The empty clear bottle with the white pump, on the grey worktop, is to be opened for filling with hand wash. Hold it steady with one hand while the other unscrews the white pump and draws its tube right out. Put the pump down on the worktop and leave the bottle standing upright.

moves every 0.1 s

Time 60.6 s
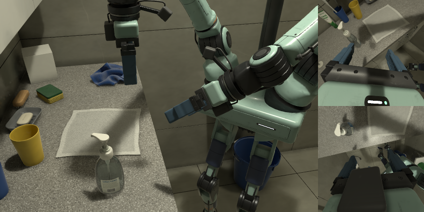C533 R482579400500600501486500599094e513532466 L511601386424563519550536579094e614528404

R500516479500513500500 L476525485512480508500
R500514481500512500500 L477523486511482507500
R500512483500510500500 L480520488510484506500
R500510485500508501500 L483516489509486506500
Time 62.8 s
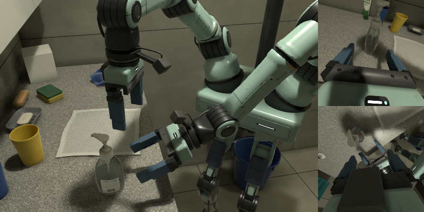C533 R482595378500600500530500596094e513546446 L485626371410537479477500597094e587548393

R500500500500506500500 L490505498499500504500
R500500500500511500500 L480509497498500509492
R500500499500516500500 L469514495497500513500
R499500499500521500500 L462515493496500514489
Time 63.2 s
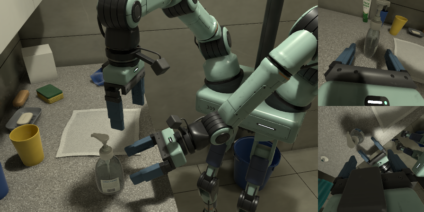C533 R482595378500600500539500592094e513545446 L479628370407530478477500597086e583554391

R499500499500524500500 L460513492497500513500
R499500500500525500500 L463509492497500511493
R500500499500525500500 L470506494498500508500
R500500499500524500500 L478504495499500506500
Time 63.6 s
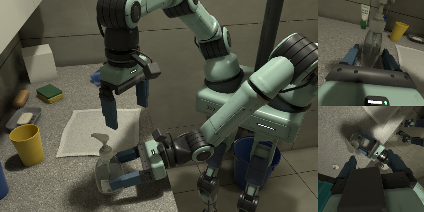C533 R482595378500600500562500579094e514546445 L467632368404517478477500597068e575567390

R500501499500520500500 L486502497
R500501500500515500500 L492501498
R500501500500509500500 L496500499
hold
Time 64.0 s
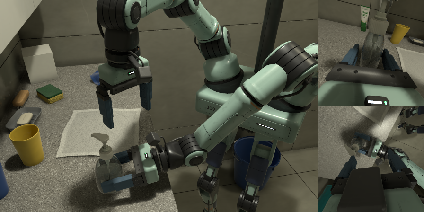C533 R482596378500600500576500565094e515546445 L464632367404514478477500597068e572571390

hold
L500500500500500500477
hold
hold
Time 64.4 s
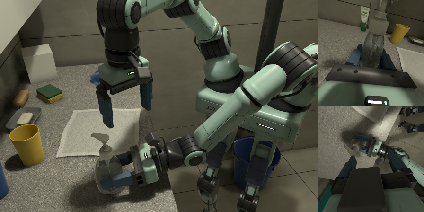C533 R482596378500600500577500564094e515546445 L463632367404514478477500597051e572571390

L500500500
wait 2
R498501497 L505497503500501500500
R496504494 L512495507500502500500
R495507492 L522496513500505501500
